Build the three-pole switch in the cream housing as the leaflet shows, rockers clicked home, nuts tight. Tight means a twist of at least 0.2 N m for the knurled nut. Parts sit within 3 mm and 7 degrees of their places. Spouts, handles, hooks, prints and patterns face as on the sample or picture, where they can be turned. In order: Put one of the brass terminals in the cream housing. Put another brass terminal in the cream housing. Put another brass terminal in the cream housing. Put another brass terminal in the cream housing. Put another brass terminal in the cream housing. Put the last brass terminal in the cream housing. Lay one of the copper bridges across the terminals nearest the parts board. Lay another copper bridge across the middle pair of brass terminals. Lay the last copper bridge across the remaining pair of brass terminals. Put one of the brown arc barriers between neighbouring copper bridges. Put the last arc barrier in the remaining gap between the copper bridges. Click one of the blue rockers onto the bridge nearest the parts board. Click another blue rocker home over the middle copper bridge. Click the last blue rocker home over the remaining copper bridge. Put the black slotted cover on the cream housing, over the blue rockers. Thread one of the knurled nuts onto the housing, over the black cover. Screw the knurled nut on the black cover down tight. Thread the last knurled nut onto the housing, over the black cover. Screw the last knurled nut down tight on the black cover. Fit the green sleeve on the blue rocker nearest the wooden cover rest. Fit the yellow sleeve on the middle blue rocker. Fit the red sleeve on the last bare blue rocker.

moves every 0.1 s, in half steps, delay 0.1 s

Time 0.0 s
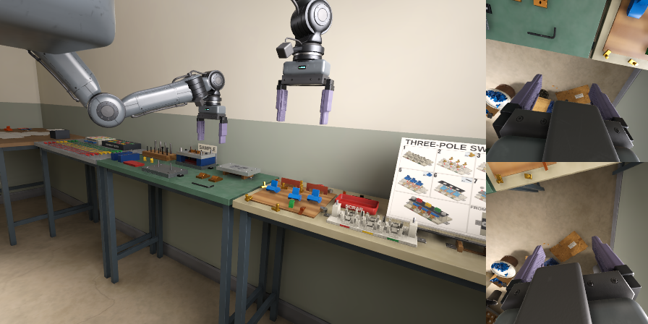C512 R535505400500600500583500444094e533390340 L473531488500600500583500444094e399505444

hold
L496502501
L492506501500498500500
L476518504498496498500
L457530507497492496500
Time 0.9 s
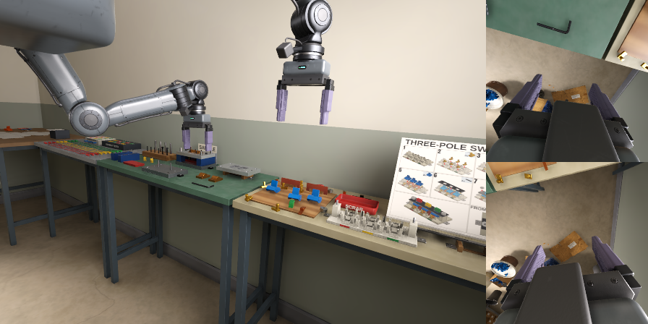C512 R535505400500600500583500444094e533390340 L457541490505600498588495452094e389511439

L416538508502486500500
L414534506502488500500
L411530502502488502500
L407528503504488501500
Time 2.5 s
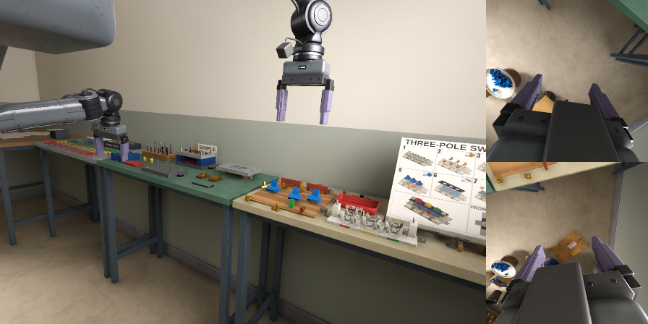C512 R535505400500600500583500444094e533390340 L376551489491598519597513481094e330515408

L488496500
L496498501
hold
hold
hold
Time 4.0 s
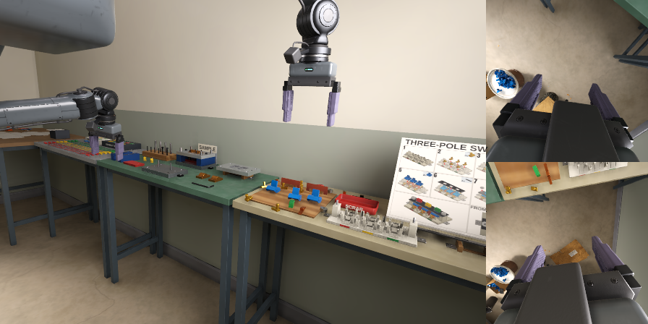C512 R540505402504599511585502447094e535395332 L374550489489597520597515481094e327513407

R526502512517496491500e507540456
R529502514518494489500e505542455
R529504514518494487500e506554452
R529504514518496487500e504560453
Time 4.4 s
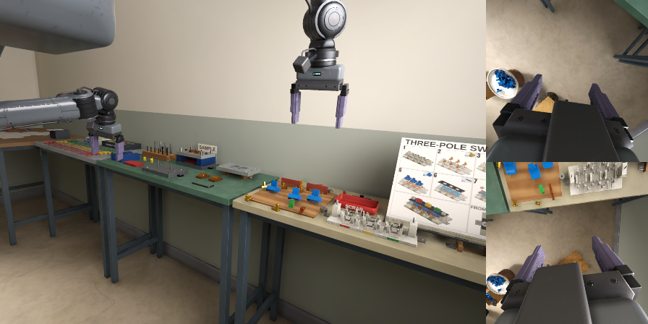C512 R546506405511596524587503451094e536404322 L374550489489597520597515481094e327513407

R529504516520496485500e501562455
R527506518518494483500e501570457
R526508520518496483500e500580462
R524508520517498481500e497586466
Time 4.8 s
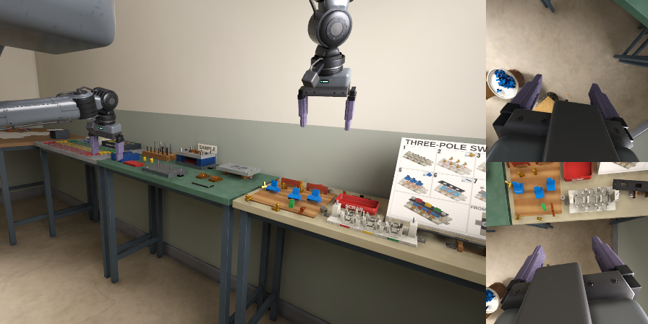C512 R553507409520590538589499455094e537418312 L374550489489597520597515481094e327513407

R520508521515498481500e493588471
R516510524513498482500e490592475
R513508528513498480500e487600484
R507508533511498480500e485604494
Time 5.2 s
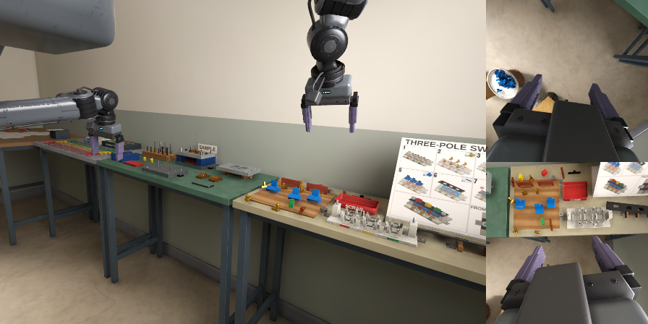C512 R558509413531581549590492456094e536438306 L374550488489597520597515481094e327514407

R501510534509498482500e480604503
R498508537507500483500e478604512
R492506540505500481500e473604523
R485504547503498481500e471600533
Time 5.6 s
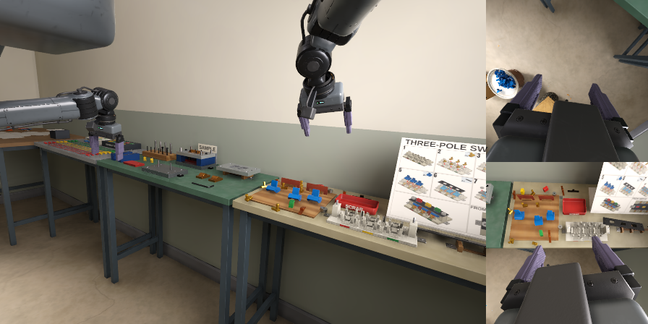C512 R558511421542572555588482456094e531461307 L374550489489597520597515481094e326513407

R479504548501498484500e469596544
R483506543495500483500e466594552
R497518529482502479500e461588561
R513538508463504474500e460578567
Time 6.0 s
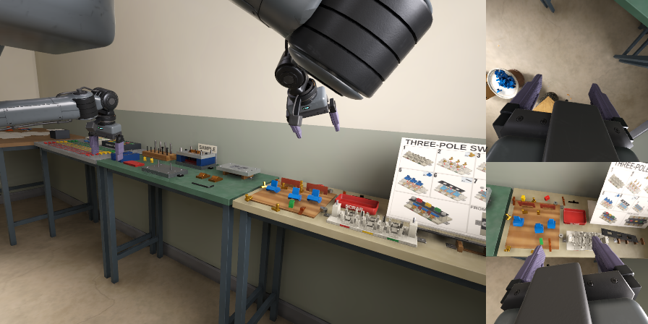C512 R555512431551566555585470458094e524483316 L374550488489597520597515481094e326513407

R524558484447502472500e459566570
R524564472435500476500e463558569
R514564473437504484500e458552576
R499558492460524502500e452550577
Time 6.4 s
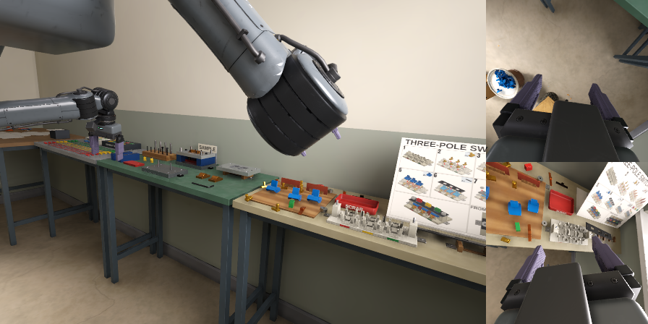C512 R559523429564571529577441474094e516499331 L374550488489597520597515481094e326513407

R488550512501554520500e449544571
R485536521537576526500
R489524520551586526500
R488522514549588525500
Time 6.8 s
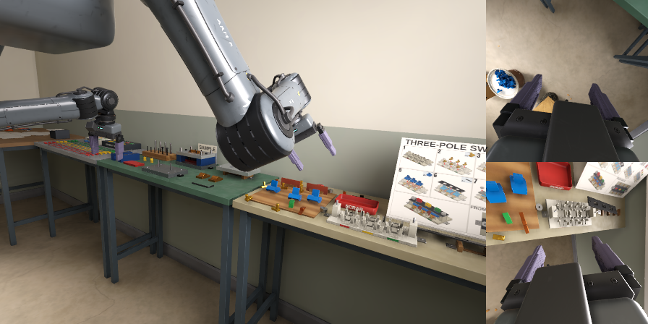C512 R557534431560580503570449450094e505508347 L373550489489597520597515481094e326513407

R484524511542586524500
R481524507538584524500
R479522505534580523500
R473524506528574524500e473508523
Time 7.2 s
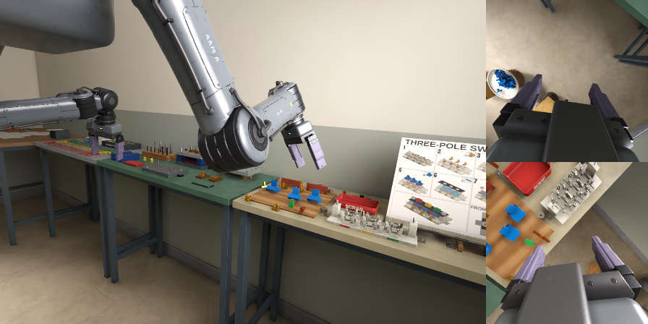C512 R553539434543590497525485404094e497512355 L374550489489597520597515481094e326513407

R471524507524570522500e475506522
R471524507520566521500e474506525
R469522507515560520500e475506522
R469520507513554520500e477504520
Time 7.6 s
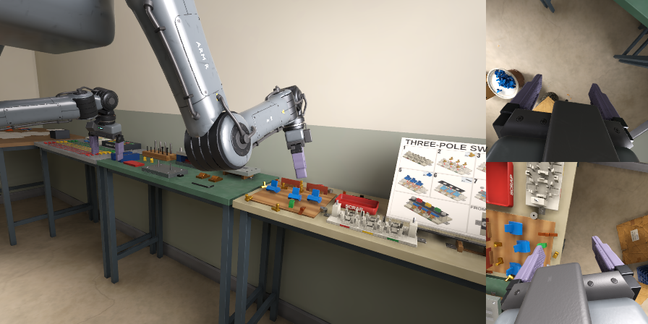C512 R547545435524597496471504404094e490514361 L374550489489597520597515481094e327513407

R471516507511548518500
R472514504507542515500
R476514504504534513500
R481510505504528512500
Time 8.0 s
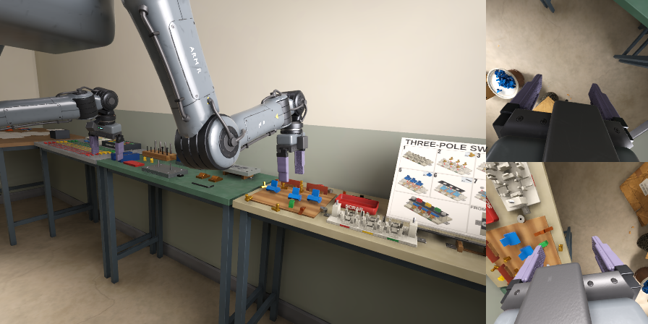C512 R540548437509600498437504423094e486515365 L374550489489597520597515481094e327513407

R485508505504524510500
R487506504503518508500
R490504502501510506500
R496502501500504502500
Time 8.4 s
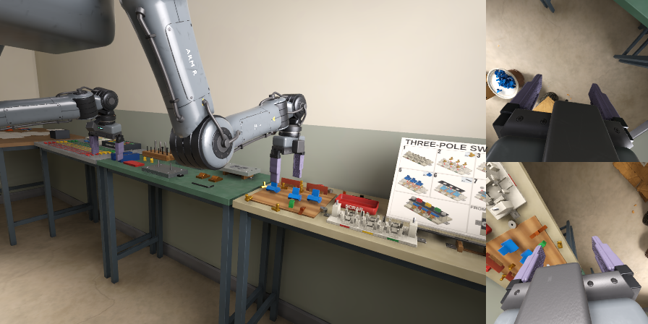C512 R536550438501600500423501436094e483515367 L374550489489597520597515481094e327513407

hold
hold
R501506504500500500460
R500518514500500500460
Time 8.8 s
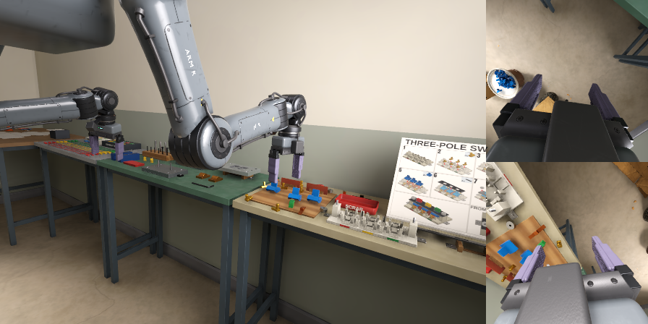C512 R536551438500600500422500438094e482515368 L374550489489597520597515481094e327513407

R501540534500500500460
R502560550
R501568559500500498460
R501564555500500498460
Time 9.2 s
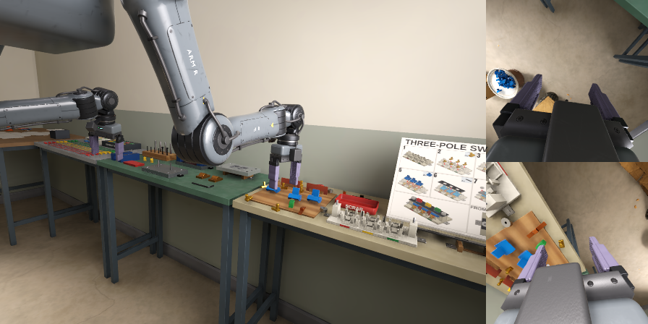C512 R536559445499600500422499438077e483513373 L374550489489597520597515481094e327513407

R500546538502502500464
R501524520
R501512508
R500506502
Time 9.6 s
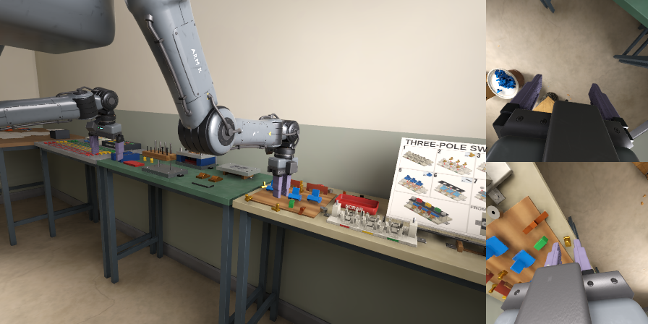C512 R536570453500600500421500438027e483510380 L374550489489597520597515481094e326513407

R500502500
R500502500
hold
hold
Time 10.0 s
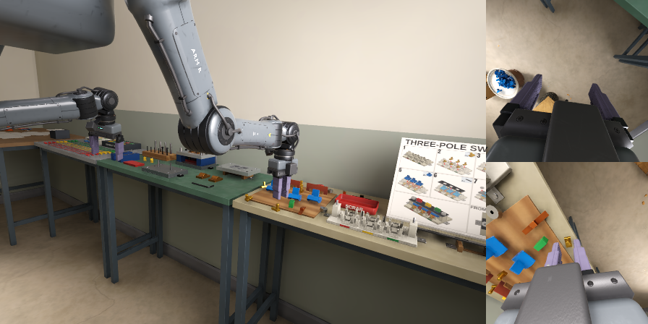C512 R536571453500600500421500438027e483510381 L374550489489597520597515481094e327513407

hold
R500502500500498500500
R500506500500496500500
R500512500
R500520500
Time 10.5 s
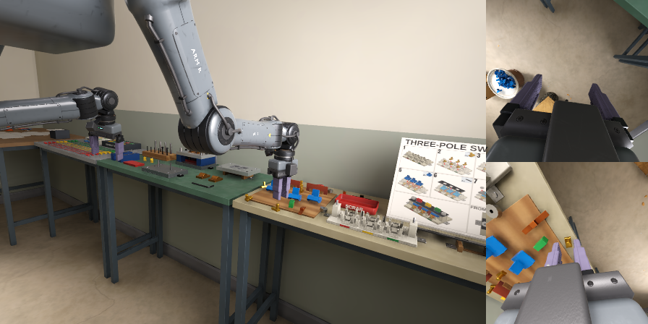C512 R536571454500600500422500437027e483510381 L374550489489597520597515481094e327513407

R500528500
R500532500
R500530500
R500524500
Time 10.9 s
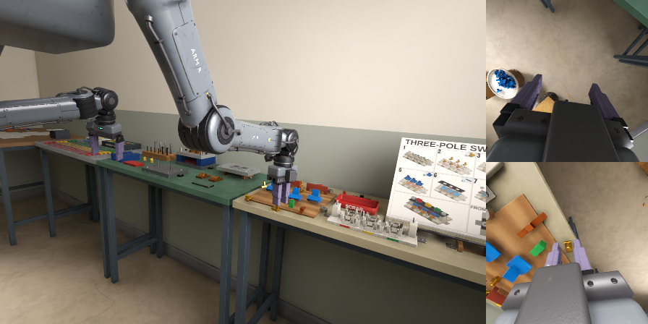C512 R536577454500600500422500437027e483509382 L374550489489597520597515481094e327513407

R500514500
R500506500
hold
hold
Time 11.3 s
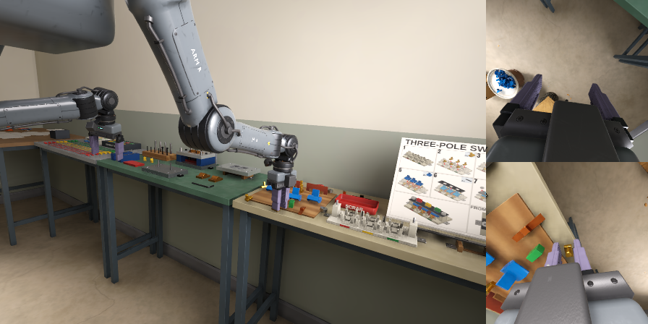C512 R536581454500600500422500437027e483509382 L374550489489597520597515481094e327513407

R500500500498500500473
hold
hold
hold
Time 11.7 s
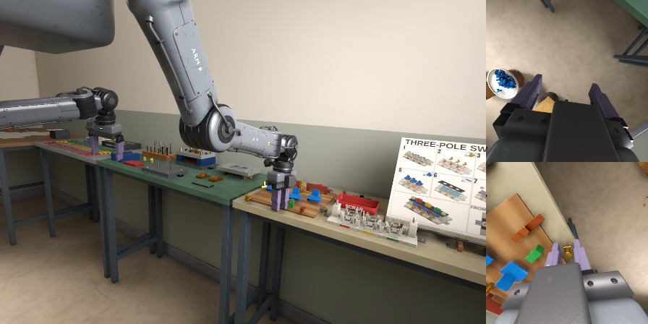C512 R536581454500600499422499437027e483509383 L374550489489597520597515481094e327513407

hold
hold
hold
hold
R500492500
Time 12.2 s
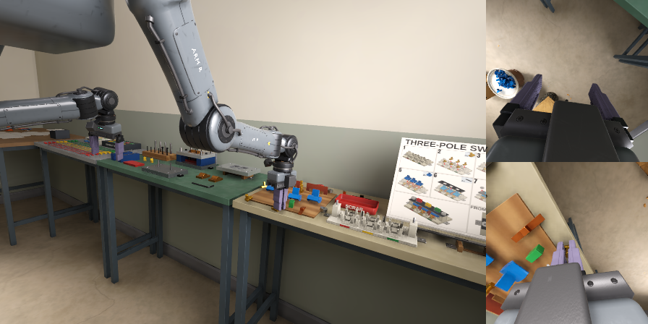C512 R536581454500600499422499437010e483509383 L374550489489597520597515481094e327513407

R500482500
R502464500
R504446497500504500500
R519442491500518500500
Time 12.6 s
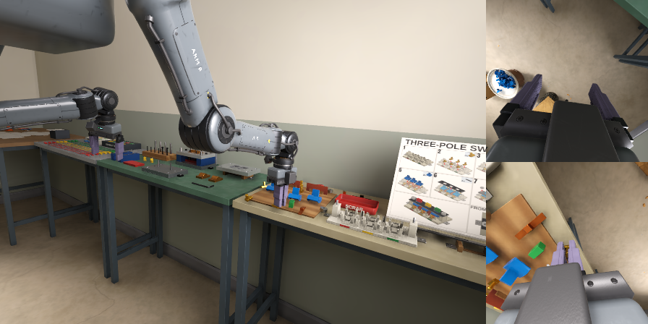C512 R536576454500600500422500437010e483509382 L374550489489597520597515481094e327513407

R539448479500534500500
R566466467500550500500
R586486458500564500500
R596496452500570500500
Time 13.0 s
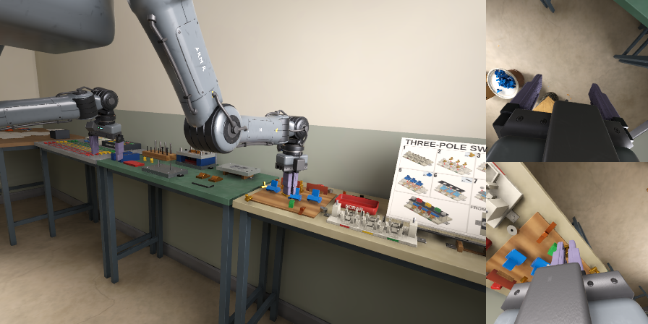C512 R545566449500600500409500458010e487509380 L373550489489597520597515481094e327513407

R596498452500570500500
R596500452500570500500
R596500452500568498500
R588500455498564498500
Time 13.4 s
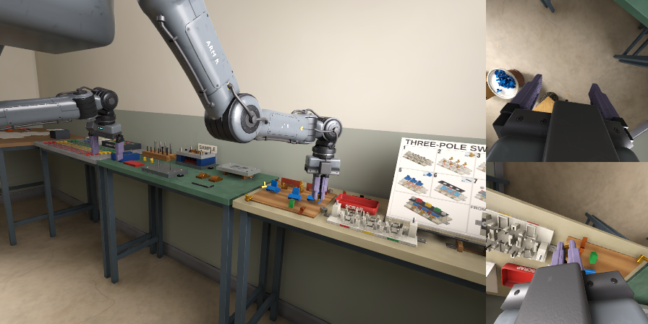C512 R566565439499600500401499512010e498502384 L374550489489597520597515481094e327513407

R575502462498558500500e551458514
R551514476500540500500e536468510
R524526488500522498500e520478509
R506526497500508498500
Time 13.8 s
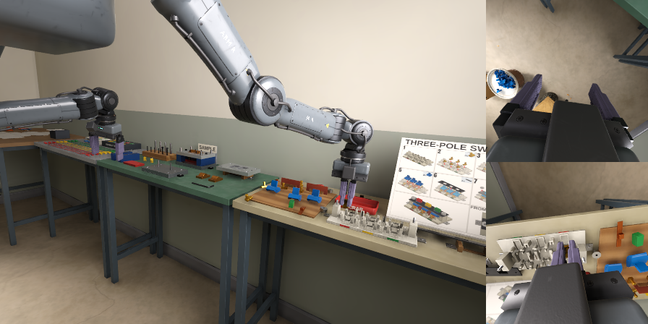C512 R582567430499600500414499552010e509493387 L374550488489597520597515481094e327514407

R500518500
R502510500
R500506500
R500504500
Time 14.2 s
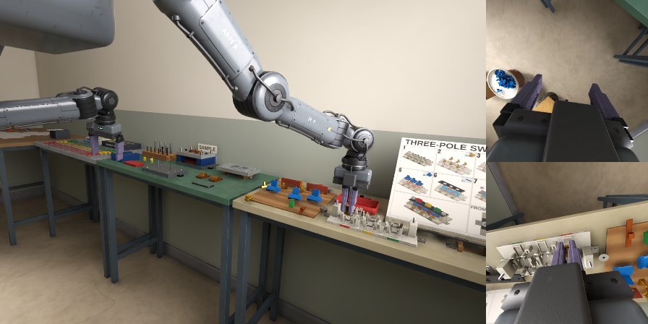C512 R583571430500600500416500555010e510491388 L374550489489597520597515481094e327513407

hold
hold
hold
hold
R500508500502502500500
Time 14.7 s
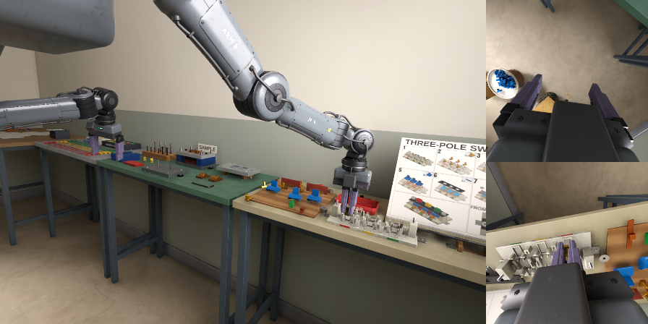C512 R583572430500600500416500555010e510491388 L374550489489597520597515481094e327513407

R500516498504502499500
R500520498508500497500
R502520498509500494500
R502518498505500495500
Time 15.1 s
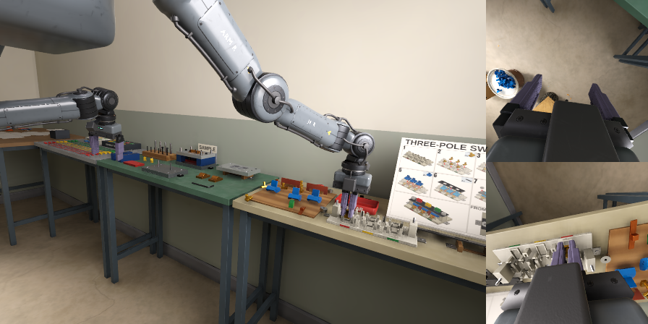C512 R583575430501600503417499555010e509493388 L374550489489597520597515481094e327513407

R500512502
R497506505
R493502505
R494504501
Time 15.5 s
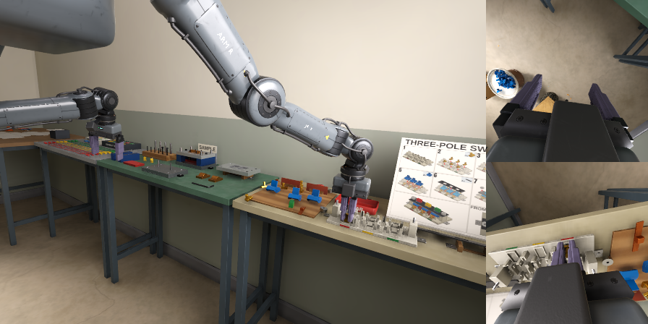C512 R583577430503600505417500555010e508494387 L374550489489597520597515481094e327513407

R499504496
R499502494
R499502492
R500502500495500505500
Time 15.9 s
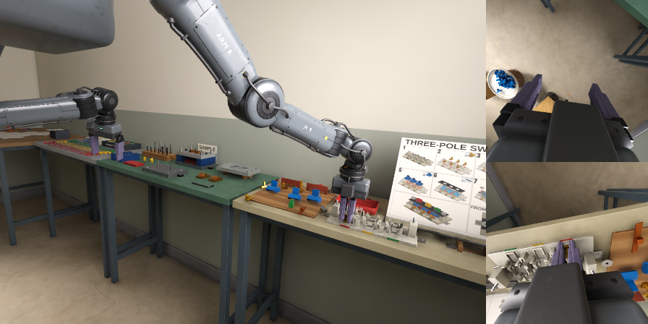C512 R583578429503600505417499555010e507495387 L374550489489597520597515481094e327513407

R503500504489500508500
hold
R502498500498500500500
hold
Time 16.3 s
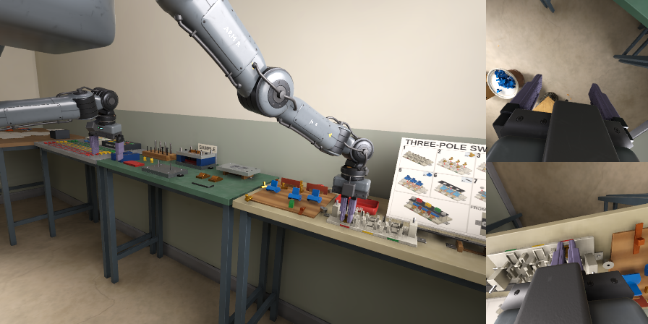C512 R583578430499600500417499555010e512489389 L374550489489597520597515481094e327513407

hold
hold
hold
R500502502
R500502502500500500510
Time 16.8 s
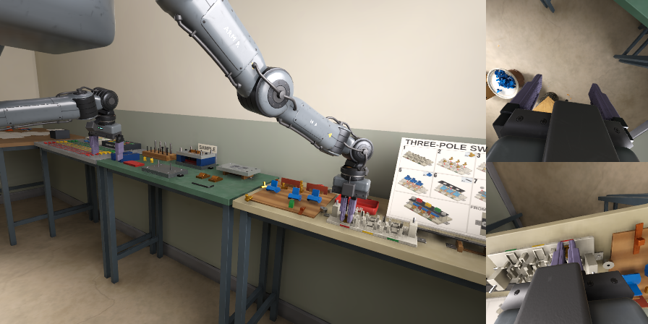C512 R583578430500600500417499555010e512489389 L374550489489597520597515481094e327513407

hold
R502500500
hold
hold
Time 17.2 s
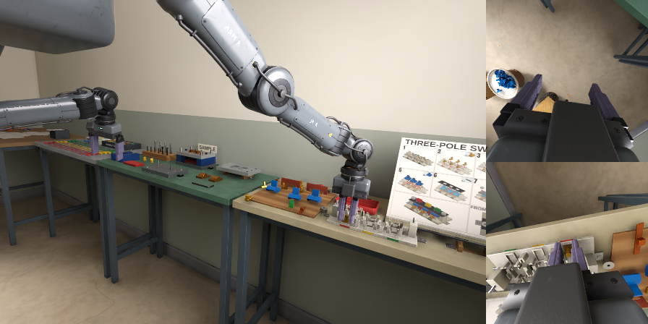C512 R583578430499600500417499555020e512488389 L374550489489597520597515481094e327513407

R500494500
R500486500
R498474498
R497464494
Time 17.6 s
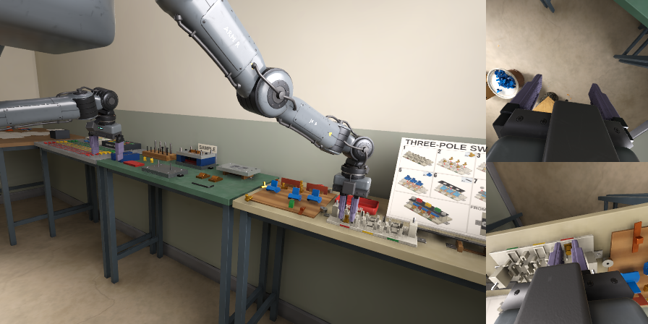C512 R583576430500600500417499555020e512489389 L374550489489597520597515481094e327513407

R491468481
R486476462
R474480439
R467480422
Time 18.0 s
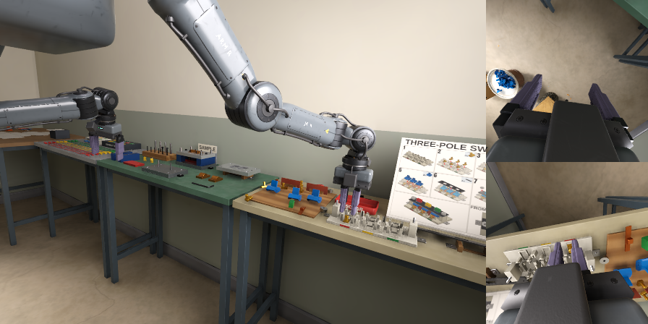C512 R581569423500600501417500555020e506497385 L374550489489597520597515481094e327513407

R464480415
R466480414
R469480424
R473484435498500500500
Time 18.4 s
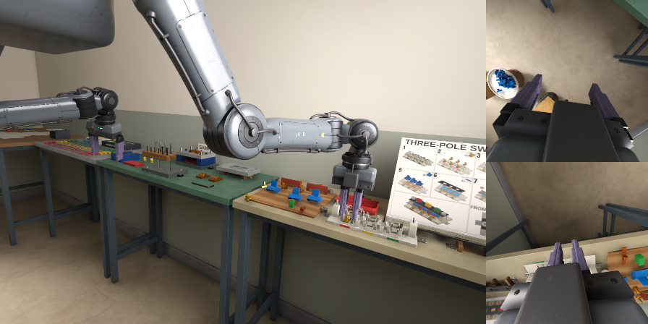C512 R573564405500600501417500555020e498509368 L374550489489597520597515481094e327513407

R483490456
R493496479
R499498494
hold
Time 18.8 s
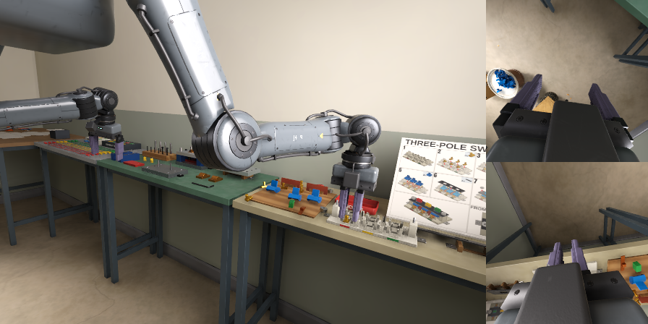C512 R570562397500600500417500555020e495513358 L374550489489597520597515481094e327513407

R500500498
hold
B500500501
B502497507
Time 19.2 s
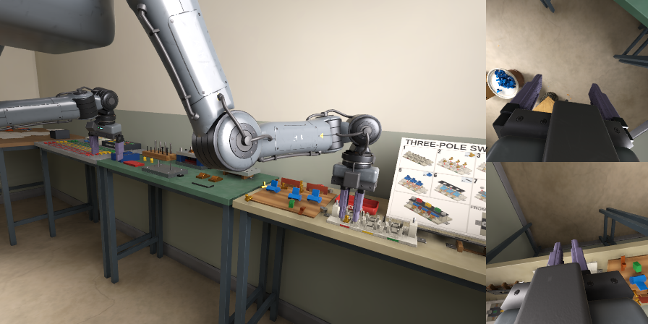C512 R570562397500600500417500555020e495513357 L374550489489597520597515481094e327513407

B507493518
B512488532
B516484544
B520480554
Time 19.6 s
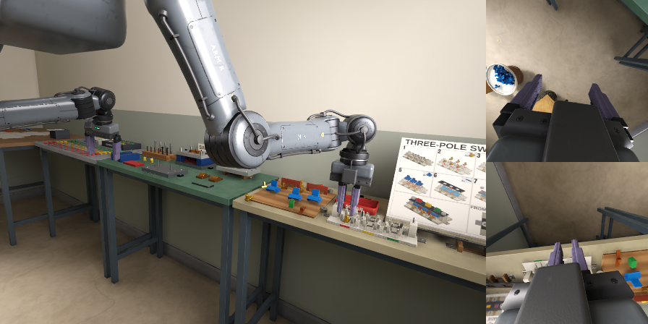C512 R573562410500600500413500549020e499513363 L370550487487597519598515488094e329513403

B523477562
B526475568
B527474571
B528473573
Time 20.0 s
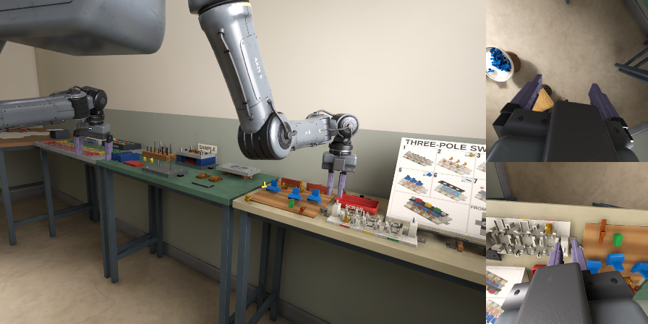C512 R577562446500600500405500531020e513513385 L363550482484597516599515508094e338513392

B527474572
B525476568
B523478561
B520481553
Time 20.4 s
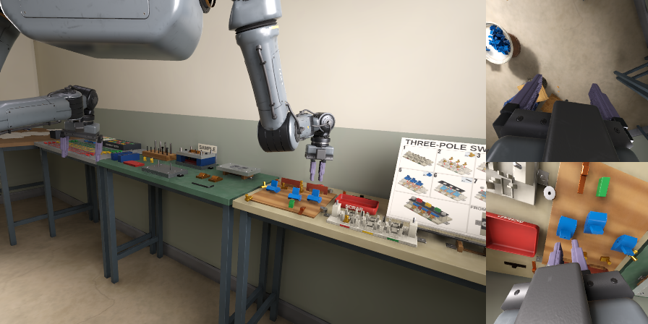C512 R573562486500600500400500509020e524513413 L357550474481597513595515529094e352513381

B516484543
B512490531
B506496518
hold
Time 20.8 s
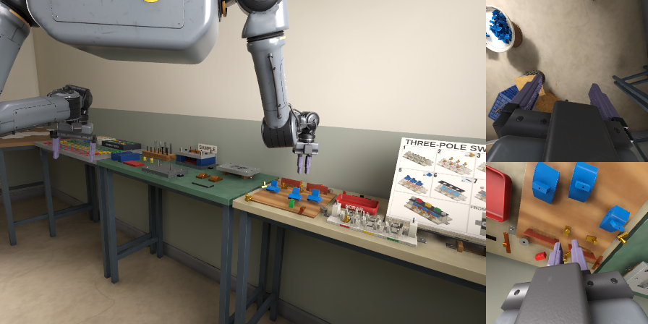C512 R566562508500600500400500497020e528513431 L353550470480597510590515540094e361513376

hold
hold
hold
hold
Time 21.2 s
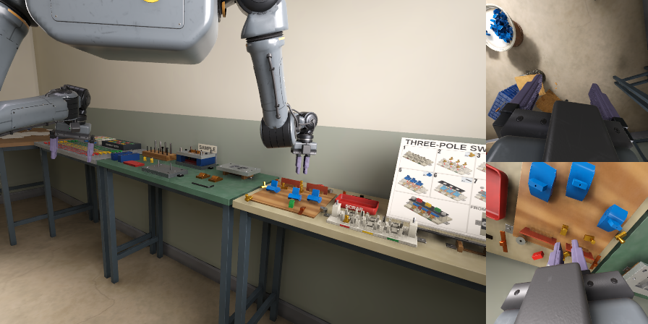C512 R566562508500600500400500497020e527513432 L353550469479597510590515540094e361513376

hold
hold
R499506496500512500511
R499514492500526500500
R499526484500548500500
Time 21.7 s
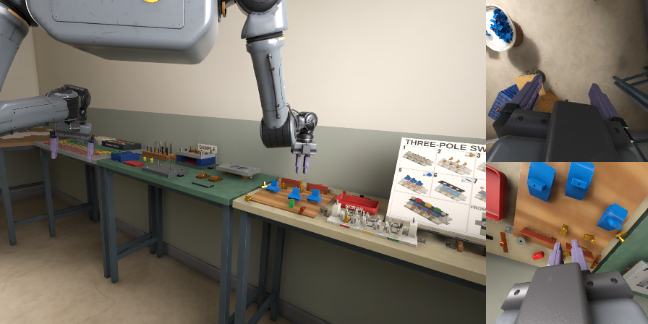C512 R566563508500600500400500501020e527513432 L353550470479597510590515540094e361513376

R499532480500566500500
R497528482500556500500
R498518490500534500500
R501510496500516500500
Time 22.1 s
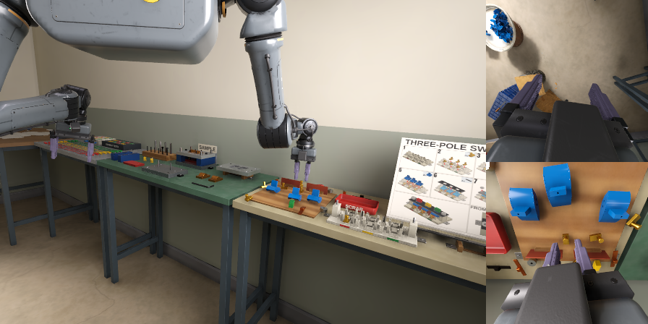C512 R565569504500600500408500540031e524513432 L353550469479597510590515540094e361513376

R502506500
R500504500
hold
hold
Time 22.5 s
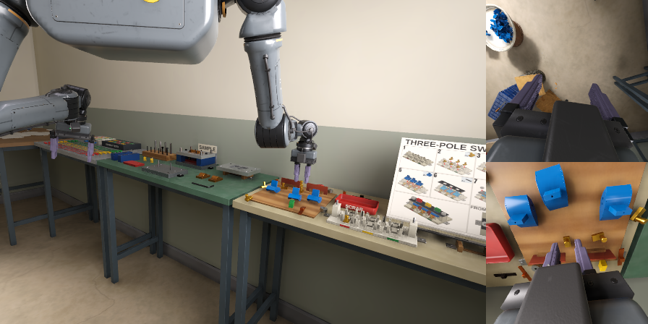C512 R565570504500600500412500547031e523513433 L353550470479597510590515540094e361513376

R502502498
R502506498500502500500
R502514500
R500522500
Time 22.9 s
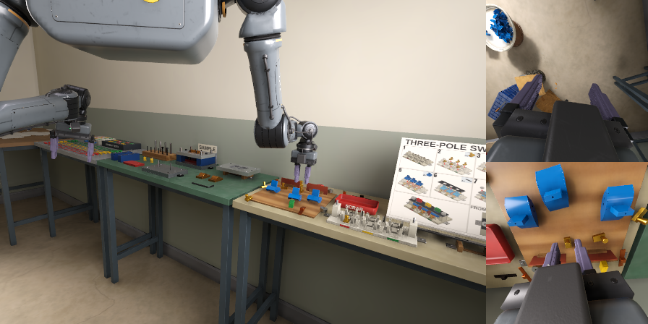C512 R566572503500600500412500547031e523513433 L353550469479597510590515540094e361513376

R500528500
R500532500
R500530500
R500524500500500498500
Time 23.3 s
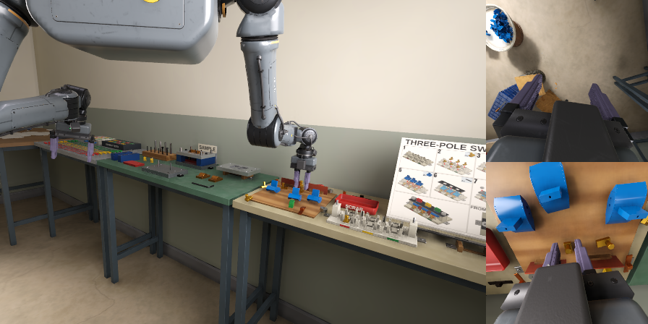C512 R566578503499600500412500547031e518513436 L353550470479597510590515540094e361513376

R500514500
R500508500
R500504500
hold
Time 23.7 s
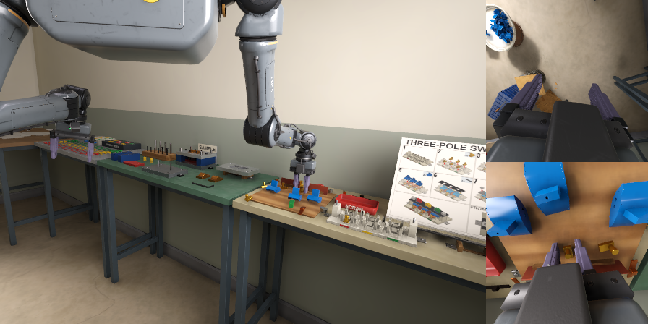C512 R566581503500600500412500547031e516513438 L353550470479597510590515540094e361513376

hold
R500500500500500500469
hold
hold
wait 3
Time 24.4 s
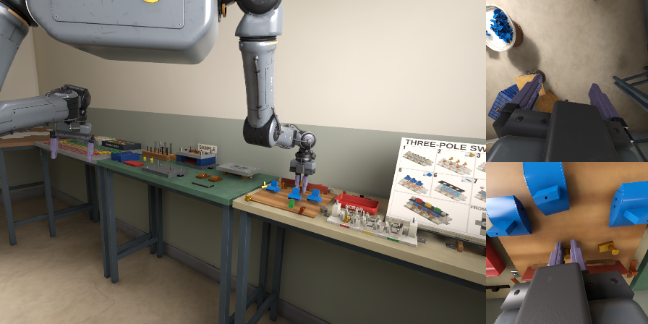C512 R565581503500600500412500547015e516513438 L353550470479597510590515540094e361513376

hold
hold
R500492500
R502482498
R505464493
